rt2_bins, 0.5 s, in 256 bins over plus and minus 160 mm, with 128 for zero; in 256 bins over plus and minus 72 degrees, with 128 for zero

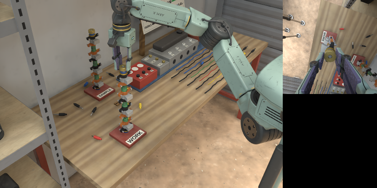R 725 196 1092, 0 0 -100, 90 44 0, 30. Base. Camera -54 735 1674, 62 -50 -61, -63 -78 0

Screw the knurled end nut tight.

0 128 128 128 128 128 27 212 128 128 128
